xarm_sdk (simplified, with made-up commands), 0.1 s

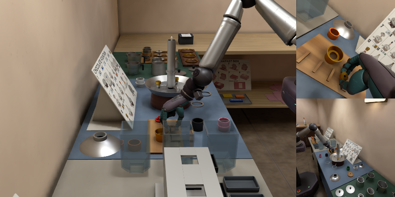R 560 -85 34, 0 0 -100, 100 -1 0, 18, tips 15 30 124, 24 62 125, 6 63 125, -9 40 59, -21 40 53. Base. Camera 657 1063 642, 0 -92 -39, -100 1 -1
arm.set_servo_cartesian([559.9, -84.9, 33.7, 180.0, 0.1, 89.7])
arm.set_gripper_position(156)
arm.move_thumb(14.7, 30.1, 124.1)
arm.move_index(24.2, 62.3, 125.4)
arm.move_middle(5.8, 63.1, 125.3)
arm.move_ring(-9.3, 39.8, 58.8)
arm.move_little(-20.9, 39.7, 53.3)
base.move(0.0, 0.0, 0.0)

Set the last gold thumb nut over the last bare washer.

arm.set_servo_cartesian([559.5, -89.9, 62.8, 180.0, 0.0, 86.1])
arm.set_gripper_position(25)
arm.move_thumb(16.1, 45.9, 119.2)
arm.move_index(22.2, 54.2, 122.4)
arm.move_middle(5.7, 54.5, 122.2)
arm.move_ring(-10.4, 40.8, 57.3)
arm.move_little(-20.9, 40.6, 51.7)
